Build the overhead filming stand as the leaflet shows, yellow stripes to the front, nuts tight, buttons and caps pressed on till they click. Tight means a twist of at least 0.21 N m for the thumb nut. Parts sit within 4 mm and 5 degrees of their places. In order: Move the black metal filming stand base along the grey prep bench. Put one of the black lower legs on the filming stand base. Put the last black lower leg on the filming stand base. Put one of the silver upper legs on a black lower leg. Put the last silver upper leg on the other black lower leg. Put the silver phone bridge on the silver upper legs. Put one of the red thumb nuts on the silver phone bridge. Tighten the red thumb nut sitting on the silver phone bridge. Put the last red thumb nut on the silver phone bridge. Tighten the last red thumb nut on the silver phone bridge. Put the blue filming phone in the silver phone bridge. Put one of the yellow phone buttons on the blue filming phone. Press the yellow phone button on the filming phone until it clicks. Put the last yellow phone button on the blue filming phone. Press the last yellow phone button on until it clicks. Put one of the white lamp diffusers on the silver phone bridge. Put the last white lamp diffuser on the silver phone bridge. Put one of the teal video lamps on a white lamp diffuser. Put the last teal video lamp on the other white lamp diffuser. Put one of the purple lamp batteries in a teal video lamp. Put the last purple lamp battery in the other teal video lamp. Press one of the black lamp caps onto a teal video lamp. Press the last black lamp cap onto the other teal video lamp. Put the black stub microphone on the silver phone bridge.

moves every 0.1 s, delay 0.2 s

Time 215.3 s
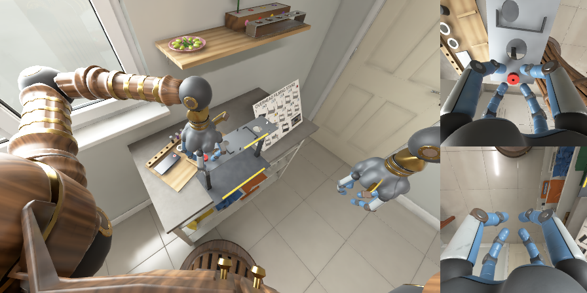C552 R622639306500600500518500598038t500471679i528500679m500529678r472500679e673576216 L486627336500600500600500496046t500533679i534500679m500468679r465500679e383561348

L499496500500469500500t500499500i499500500m500499500r502500500
L499498499500458500500m500498501e500494500
L499500498500455500500
L499500499500454500500e498492499
L499500499500454500500
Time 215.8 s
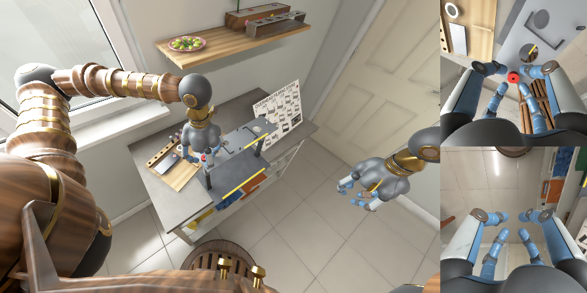C552 R622639306500600500518500598038t500471679i528500679m500529678r472500679e673576216 L486626336500600499584501555045t500532679i533500679m500468679r467500679e383558348

L498499499500454500500
L499499499500454500500e500493500
L499500499500454500500
L499500499500454500500
L498500499500454500500e501493499
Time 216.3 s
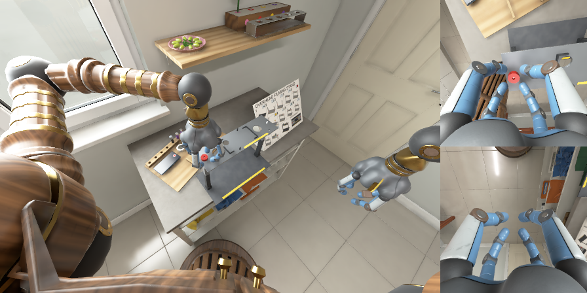C552 R622639306500600500518500598038t500471679i528500679m500529678r472500679e673576216 L486626337500600499511501599045t500532679i533500679m500468679r467500679e383554348

L498499499500454500500
L499499499500454500500
L499500499500454500500e500491499
L499500499500454500500
L499499499500454500500
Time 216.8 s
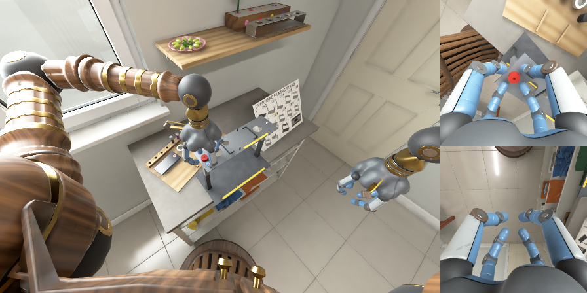C552 R622639306500600500518500598038t500471679i528500679m500529678r472500679e673576216 L486626336500600500430500571045t500532679i533500679m500468679r467500679e383550347

L499499499500454500500t500498500i497500500m500503500r503500500
L498500499500453500500t500496499i494500498m500507498r506500498e501491499
L498500499500453500500t500498500i497500500m500502500r502500500
L499499499500454500500
L499499499500454500500e500491499
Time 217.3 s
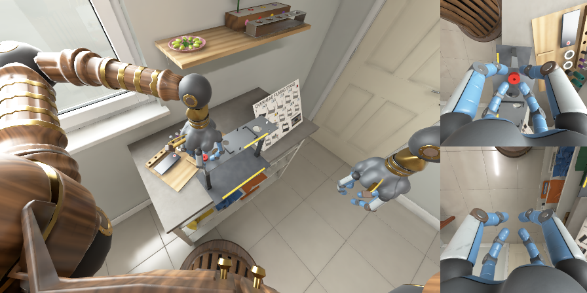C552 R622639306500600500518500598038t500471679i528500679m500529678r472500679e673576216 L486626336500600500400500499039t500530678i529500678m500471678r471500678e383546347

L499499499501454500500m500499500
L499500499501454499500
L499500499500454499500e500492498
L498499499500454499500
L498499499500454500500
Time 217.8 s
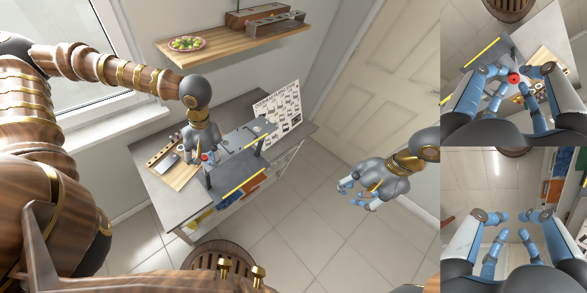C552 R622639306500600500518500598038t500471679i528500679m500529678r472500679e673576216 L486626336500600501437500422040t500530679i530500679m500470679r470500679e383541346

L498500499499453500500e502491499
L499500499500452499500
L499499499500452499500e501489497
L499499499500452500500
L499499500500452500500
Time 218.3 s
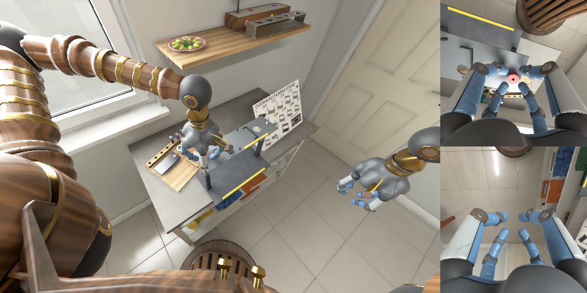C552 R622639306500600500518500598038t500471679i528500679m500529678r472500679e673576216 L486626336500600500531500405040t500530679i530500679m500470679r470500679e384534345

L499500499500452500500e502489498
L498500499500457500500t500495500i495500500m500504500r504500500
L498500499500470500500m500505500r505500500
L499500499500483499500t500495500i494500500m500505500
L499500499501493499500t500495500i494500500m500505500r505500500
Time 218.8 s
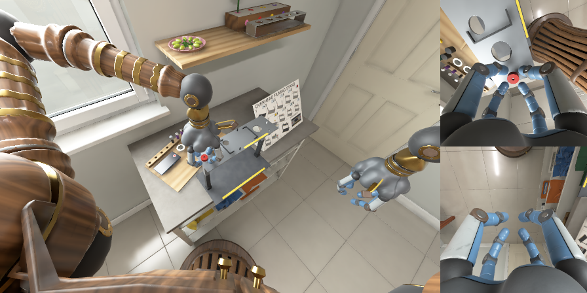C552 R622639306500600500518500598038t500471679i528500679m500529678r472500679e673576216 L486626337499600499590501456034t500526679i526500679m500473679r473500679e386529344

Lt500495500m500505500r505500500
L499499499500500500500t500498499i497500498m500503499r503500499
Lt500495496i490500494m500509495r509500495
Lt500494496i489500494m500510494
Lt500493497i489500495m500510495r509500495
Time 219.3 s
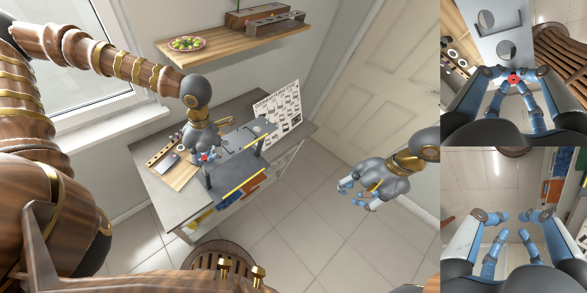C552 R622639306500600500518500598038t500471679i528500679m500529678r472500679e673576216 L486626337500600500592500462026t500522679i522500679m500477679r477500679e386528344

L498499498t500490495i484500492m500515492r514500492
Lt500488494i482500490m500517490r517500490
L499500499500503500500t500490494i484500491m500516491r516500491
L499501499500509500500m501515492r515500492
L499502499500518500500t500491495e500504502
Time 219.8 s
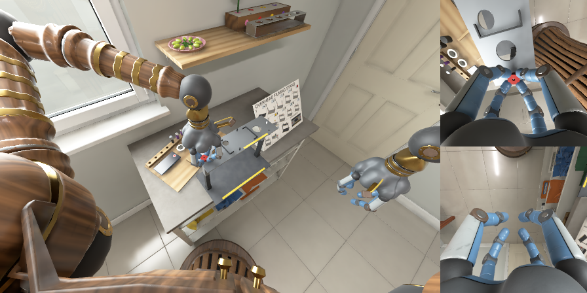C552 R622639306500600500518500598038t500471679i528500679m500529678r472500679e673576216 L486626336500600500592500460022t500520678i520500678m499479677r479500677e386529344

L498502499500532500500t500490495i484502492m503516492r516498492
L498501499500543500500t500488493i481502489m503519489r519498489
L498501500500547500500t500486492i479502487m503522487r522498487e498512503
L498501500500548500500t500484491i476502486m503523486r524498486
L498501499500548500500m503524486r524497486e500511503
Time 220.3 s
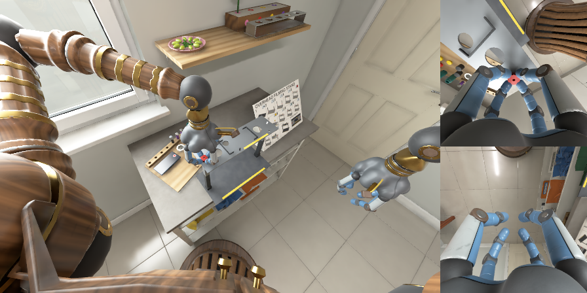C552 R622639306500600500518500598038t500471679i528500679m500529678r472500679e673576216 L486627336500600500551500414021t500520677i519499677m499480677r479501677e385533345

L499501499500548500500i476503486
L499501499500547500500m504524486e500511503
L498501499500547500500i477503486m504523486
L498501500501548500500e500510502
L499501500501548500500
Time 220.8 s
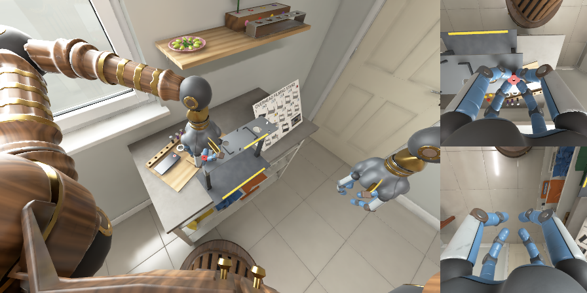C552 R622639306500600500518500598038t500471679i528500679m500529678r472500679e673576216 L486627336500600500464500407021t500520677i519500677m499480677r479501677e384539346

L499501499500547500500e500509502
L498501499500547500500
L498501500500547500500
L499501500500548500500e501509502
L499501499501548500500
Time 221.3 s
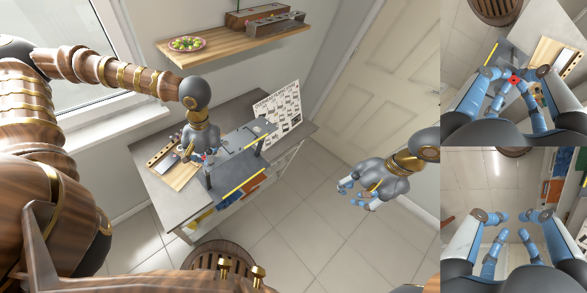C552 R622639306500600500518500598038t500471679i528500679m500529678r472500679e673576216 L486627336500600500408500462021t500520677i519500677m499480677r479500677e383543346

L499501499501547500500t500485491i477504486m504523486r523497486e500508502
L499502499500547500500
L498501500500548500500e500509501
L498501500500548500500
L499501499500547500500e502508502
